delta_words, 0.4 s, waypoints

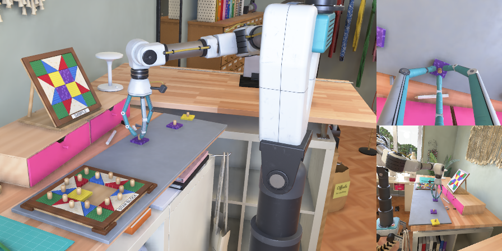R -150 532 1296, 0 100 0, -61 0 -79, 21, tips 0 -16 200, 15 9 199, -15 9 199. Base. Camera 572, 1 36 93, 100 -4 0

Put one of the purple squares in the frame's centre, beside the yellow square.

R down 9 near 1 tipaway 0 close 12t500505500i495497500m505497500 B500500500
